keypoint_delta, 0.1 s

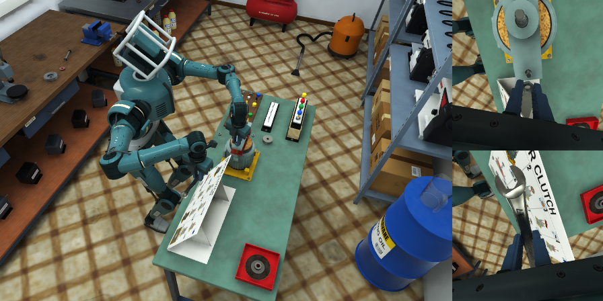R -68 1050 762, 0 100 0, 86 0 -50, 17. L 97 1126 1025, 0 100 0, 79 0 -62, 16. Base. Camera 2150, 3 76 65, 100 -4 0

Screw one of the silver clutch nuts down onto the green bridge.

R500499500515500491485500509 L503503505490500512512500487 B500500500
